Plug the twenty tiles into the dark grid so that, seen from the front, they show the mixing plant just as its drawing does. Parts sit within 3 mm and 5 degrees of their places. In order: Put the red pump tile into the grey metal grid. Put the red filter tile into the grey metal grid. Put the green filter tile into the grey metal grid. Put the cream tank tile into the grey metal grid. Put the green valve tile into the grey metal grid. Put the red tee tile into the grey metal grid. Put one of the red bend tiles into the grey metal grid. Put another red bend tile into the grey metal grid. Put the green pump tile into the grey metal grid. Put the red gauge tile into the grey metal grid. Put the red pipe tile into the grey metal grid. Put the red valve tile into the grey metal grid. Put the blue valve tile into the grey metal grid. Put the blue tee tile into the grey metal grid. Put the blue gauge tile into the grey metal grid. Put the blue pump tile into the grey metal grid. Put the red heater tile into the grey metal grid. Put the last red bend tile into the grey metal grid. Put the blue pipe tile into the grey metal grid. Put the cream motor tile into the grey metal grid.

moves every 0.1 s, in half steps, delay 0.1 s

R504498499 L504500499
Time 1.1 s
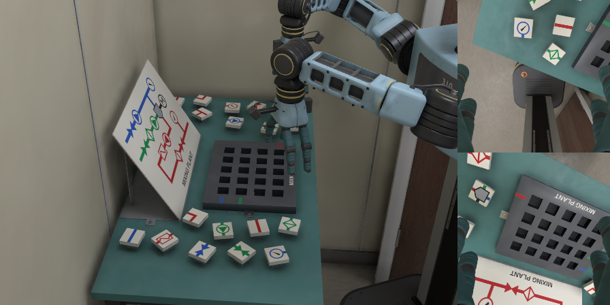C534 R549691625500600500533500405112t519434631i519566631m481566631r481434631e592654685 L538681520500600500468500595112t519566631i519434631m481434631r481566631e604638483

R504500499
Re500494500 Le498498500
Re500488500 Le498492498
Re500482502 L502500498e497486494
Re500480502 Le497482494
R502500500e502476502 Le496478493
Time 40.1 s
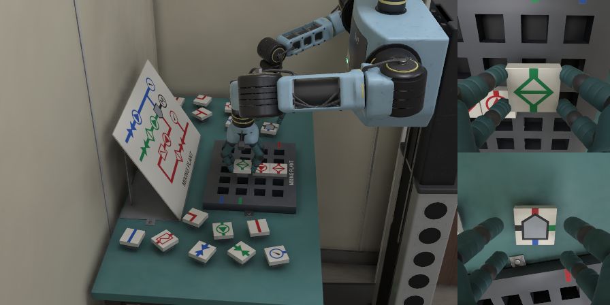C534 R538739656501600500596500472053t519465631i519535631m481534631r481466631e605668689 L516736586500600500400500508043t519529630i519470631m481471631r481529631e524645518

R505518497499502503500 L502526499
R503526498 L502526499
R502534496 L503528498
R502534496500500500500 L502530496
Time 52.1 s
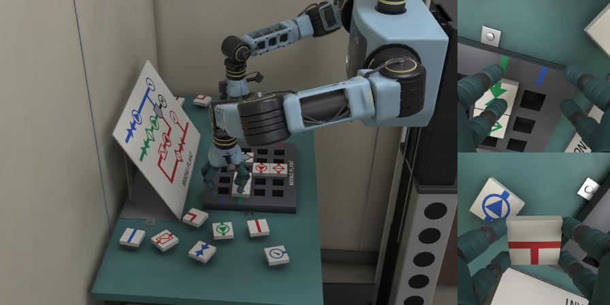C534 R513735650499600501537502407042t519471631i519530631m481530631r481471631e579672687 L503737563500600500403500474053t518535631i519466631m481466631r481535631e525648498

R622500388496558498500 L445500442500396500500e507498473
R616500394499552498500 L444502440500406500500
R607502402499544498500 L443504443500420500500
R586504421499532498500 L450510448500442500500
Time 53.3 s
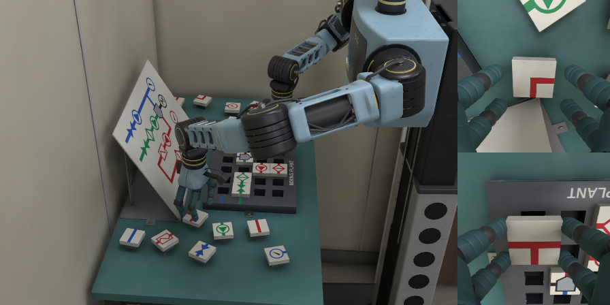C534 R544736621500600500492500400042t519471631i519530631m481530631r481471631e590680683 L486740546500600500453500412053t518535631i519466631m481466631r481535631e527650491

hold
hold
R503500501 L503498501
hold
hold
R502500499
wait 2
R500514500 L498512501500502500500
R500530500 L494524501500504500500
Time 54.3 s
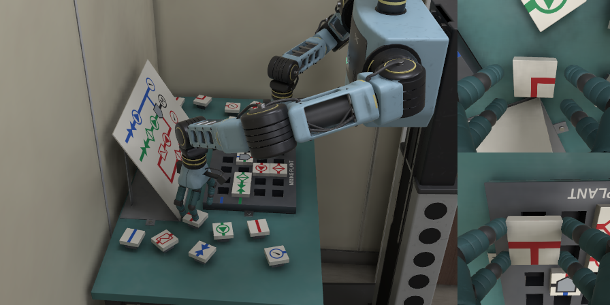C534 R544737622500600500492500400042t519471631i519530631m481530631r481471631e590680683 L486740546500600500453500412053t518535631i519466631m481466631r481535631e527650491

R501536502 L494534501
R501534502501500502500 L497534502
R500532500 L500528500
R502532499 L502520499
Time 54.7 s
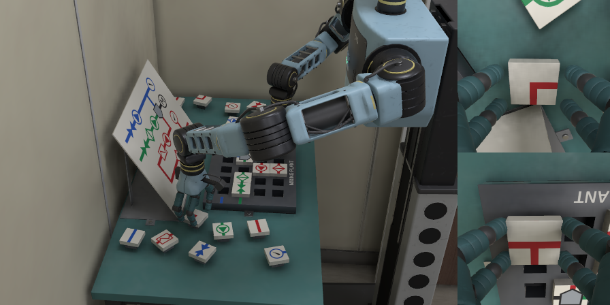C534 R543743622500600500492500400042t519471631i519530631m481530631r481471631e591681682 L484746547500600500452500412053t518535631i519466631m481466631r481535631e527653494

R502524499 L503512498
hold
hold
hold
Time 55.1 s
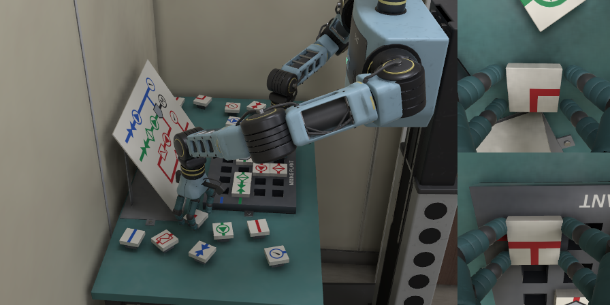C534 R543746622500600500492500400042t519471631i519530631m481530631r481471631e591682681 L485748547500600500452500412053t518535631i519466631m481466631r481535631e527655495

hold
R502498499t500508498i500487497m500487497r500513497 Lt500495500i500505500m500505500r500495500
Rt500501500i500501500m500501500r500501500 L502498499
Rt500498500i500502500m500502500r500498500 L503482501500502500500t500495500i500505500m500505500r500495500
R503494501t500496500i500504500m500504500r500496500 L507462503500504500500i500505500m500505500r500495500
R499478503t500496500r500496500 L517450509500514500500t500496499i500506499m500505499r500495499
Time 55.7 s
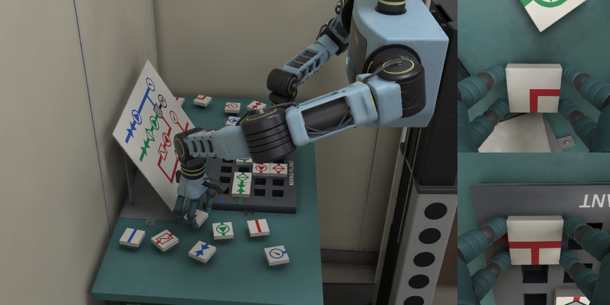C534 R543746622500600500492500400046t519470631i519532631m481532631r481470631e591682681 L485747547500600500452500413046t518531631i519469631m481469631r481532631e527654495

R493460511500496500500 L530448515500528500500t500490498i500515497m500515497r500485497
R471452538500482500500t500498500r500497500 L542456524500552500500t500484495i500524493m500524493r500476493
R447458571502462499500 L550466529500574500500t500483495i500526492m500526492r500475493
R424470599500426500500t500499500 L554476533500598500500
